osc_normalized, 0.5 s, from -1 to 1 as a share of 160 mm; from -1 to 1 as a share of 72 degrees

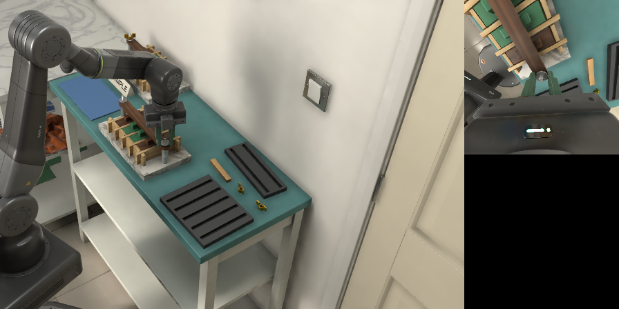R 519 -114 106, 0 0 -100, 78 -63 0, 24. Base. Camera -471 -981 1234, 63 40 -66, 59 -80 7

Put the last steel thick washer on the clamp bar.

[0.001, 0.002, -0.003, 0.000, 0.000, 0.000, 0.38, 0.000, 0.000, 0.000]
